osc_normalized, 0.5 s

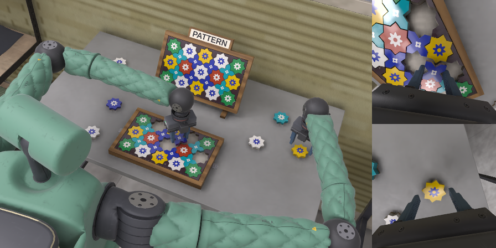R 700 -673 41, 0 0 -100, -40 -92 0, 72. L 594 -215 46, 0 0 -100, 61 -79 0, 45. Base. Camera -447 -474 1384, 63 14 -76, 27 -96 4

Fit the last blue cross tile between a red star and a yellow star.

[0.001, -0.001, -0.100, 0.002, 0.000, 0.004, 0.11, 0.001, 0.001, -0.105, 0.000, 0.000, 0.000, -0.01, 0.000, 0.000, 0.000]
